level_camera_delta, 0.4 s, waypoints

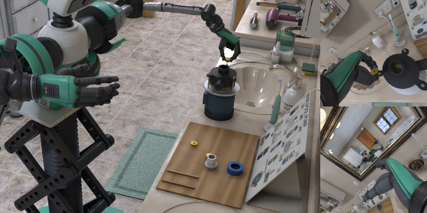R -127 492 963, 74 4 67, 67 -6 -74, 96, tips 15 -12 123, 21 106 124, 4 106 125, -13 107 122, -28 104 102. L 325 832 1823, -1 100 2, -100 -2 5, 16, tips 15 -31 124, 24 -61 125, 7 -64 125, -10 -43 56, -22 -42 51. Base. Camera 1077, 2 51 86, 100 -4 0

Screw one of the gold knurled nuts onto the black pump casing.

R500500500 L500503499499500499486t501486496i498507498m499507498r500500500l501501500 B500500500
